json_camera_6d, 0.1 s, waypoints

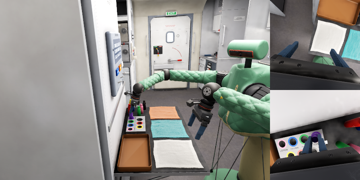R -35 176 1396, -30 90 31, 4 -31 95, 20. L 291 198 831, -29 91 30, 2 -31 95, 110. Base. Camera 694, -5 -95 -31
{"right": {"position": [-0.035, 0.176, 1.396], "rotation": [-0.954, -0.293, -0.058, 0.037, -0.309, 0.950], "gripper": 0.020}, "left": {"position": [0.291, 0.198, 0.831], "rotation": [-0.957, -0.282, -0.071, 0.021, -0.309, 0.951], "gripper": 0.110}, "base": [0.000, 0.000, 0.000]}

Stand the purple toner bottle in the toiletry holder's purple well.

{"right": {"position": [-0.035, 0.180, 1.397], "rotation": [-0.954, -0.295, -0.060, 0.037, -0.312, 0.949], "gripper": 0.015}, "left": {"position": [0.292, 0.198, 0.831], "rotation": [-0.958, -0.278, -0.070, 0.021, -0.314, 0.949], "gripper": 0.110}, "base": [0.000, 0.000, 0.000]}
